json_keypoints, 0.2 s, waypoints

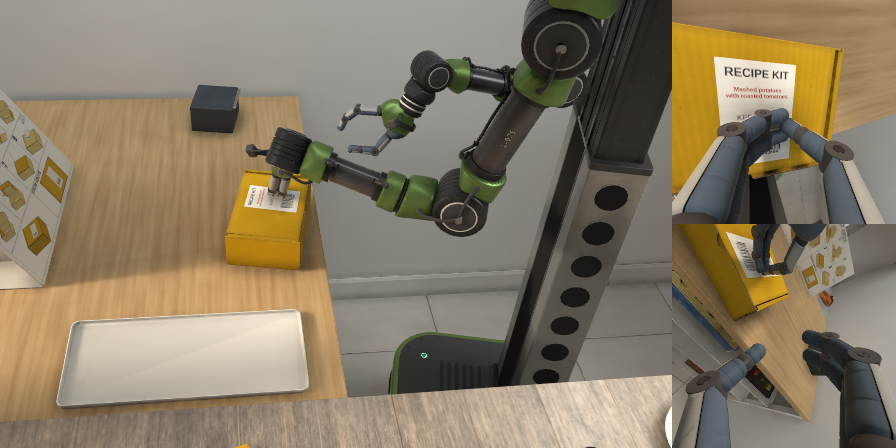R 418 -92 163, 89 13 -44, 46 -28 84, 40, tips 0 -29 145, 12 28 147, -12 28 147. L 559 38 94, 20 -27 -94, -1 -96 28, 0, tips 0 5 145, 12 -4 146, -12 -1 144. Base. Camera 326 1341 1096, 6 -77 -64, -99 -12 5
{"right": {"points": [311.0, -108.0, 215.8, 403.9, -83.8, 137.7, 431.4, -100.6, 188.3], "thumb": [0.0, -29.1, 145.1], "index": [11.5, 28.0, 146.7], "middle": [-11.5, 27.9, 146.7]}, "left": {"points": [535.0, 70.7, 206.8, 559.1, 28.1, 96.7, 559.4, 47.3, 91.2], "thumb": [0.0, 4.6, 144.6], "index": [11.5, -3.6, 145.8], "middle": [-11.5, -0.8, 144.0]}, "base": [0.0, 0.0, 0.000]}

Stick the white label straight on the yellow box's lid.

{"right": {"points": [312.0, -108.2, 215.8, 404.7, -84.0, 137.6, 432.3, -100.9, 188.1], "thumb": [0.0, -29.1, 145.0], "index": [11.5, 28.4, 146.6], "middle": [-11.5, 28.3, 146.7]}, "left": {"points": [547.6, 69.9, 202.3, 571.8, 27.7, 92.2, 572.1, 46.9, 86.7], "thumb": [0.0, -1.7, 141.8], "index": [11.5, 0.7, 144.2], "middle": [-11.5, 0.7, 144.4]}, "base": [0.1, -0.1, 0.000]}
